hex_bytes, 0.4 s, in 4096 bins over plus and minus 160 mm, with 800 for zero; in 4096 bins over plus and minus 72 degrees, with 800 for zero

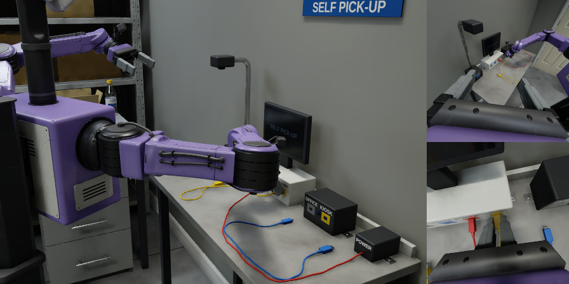R 191 512 1146, 52 82 26, 45 1 -89, 15. L -252 187 1472, 80 39 -45, -53 10 -84, 94. Camera 563, 0 30 95, 100 0 0

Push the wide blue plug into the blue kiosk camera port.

7FF7FD7F58008007FFB197FE7FC7FD801800800000
